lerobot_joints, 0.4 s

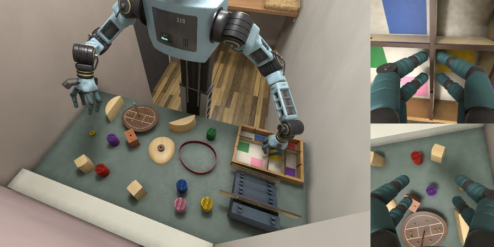R joints 24 47 -24 126 -142 95 -48, 491 -241 1174, 50 -1 -87, -1 -100 0, 63, tips 19 -40 131, 19 40 131, -19 40 131, -19 -40 131. L joints -41 30 38 86 -127 72 61, 153 554 886, 2 -9 -100, -16 98 -9, 11, tips 19 13 131, 19 -14 131, -19 -14 131, -19 14 131. Torso joints 925. Base. Camera 731 388 1769, -49 -29 -82, -47 88 -3
{"right_j1.pos": 23.6, "right_j2.pos": 47.1, "right_j3.pos": -24.3, "right_j4.pos": 126.2, "right_j5.pos": -141.9, "right_j6.pos": 94.5, "right_j7.pos": -48.1, "right_grip.pos": 57, "right_thumb_x.pos": 18.6, "right_thumb_y.pos": -39.8, "right_thumb_z.pos": 131.1, "right_index_x.pos": 18.6, "right_index_y.pos": 39.9, "right_index_z.pos": 131.3, "right_middle_x.pos": -18.6, "right_middle_y.pos": 39.9, "right_middle_z.pos": 131.3, "right_ring_x.pos": -18.6, "right_ring_y.pos": -40.1, "right_ring_z.pos": 131.1, "left_j1.pos": -41.4, "left_j2.pos": 30.0, "left_j3.pos": 37.7, "left_j4.pos": 86.0, "left_j5.pos": -126.9, "left_j6.pos": 72.2, "left_j7.pos": 60.7, "left_grip.pos": 10, "left_thumb_x.pos": 18.7, "left_thumb_y.pos": 13.5, "left_thumb_z.pos": 130.5, "left_index_x.pos": 18.6, "left_index_y.pos": -13.8, "left_index_z.pos": 130.9, "left_middle_x.pos": -18.6, "left_middle_y.pos": -13.9, "left_middle_z.pos": 131.1, "left_ring_x.pos": -18.6, "left_ring_y.pos": 14.2, "left_ring_z.pos": 131.0, "t1.pos": 924.6, "forward.pos": 0.0, "left.pos": 0.0, "turn_left.pos": 0.0}

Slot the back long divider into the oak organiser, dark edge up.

{"right_j1.pos": 23.5, "right_j2.pos": 47.1, "right_j3.pos": -24.2, "right_j4.pos": 126.2, "right_j5.pos": -141.9, "right_j6.pos": 94.4, "right_j7.pos": -48.1, "right_grip.pos": 57, "right_thumb_x.pos": 18.6, "right_thumb_y.pos": -40.2, "right_thumb_z.pos": 131.2, "right_index_x.pos": 18.6, "right_index_y.pos": 39.8, "right_index_z.pos": 131.4, "right_middle_x.pos": -18.6, "right_middle_y.pos": 39.8, "right_middle_z.pos": 131.4, "right_ring_x.pos": -18.6, "right_ring_y.pos": -40.1, "right_ring_z.pos": 131.4, "left_j1.pos": -44.4, "left_j2.pos": 30.0, "left_j3.pos": 40.6, "left_j4.pos": 91.1, "left_j5.pos": -125.7, "left_j6.pos": 75.2, "left_j7.pos": 62.4, "left_grip.pos": 12, "left_thumb_x.pos": 18.7, "left_thumb_y.pos": 14.5, "left_thumb_z.pos": 131.0, "left_index_x.pos": 18.6, "left_index_y.pos": -14.6, "left_index_z.pos": 130.8, "left_middle_x.pos": -18.6, "left_middle_y.pos": -14.6, "left_middle_z.pos": 131.1, "left_ring_x.pos": -18.6, "left_ring_y.pos": 14.8, "left_ring_z.pos": 131.0, "t1.pos": 924.7, "forward.pos": -0.1, "left.pos": -0.1, "turn_left.pos": 0.0}
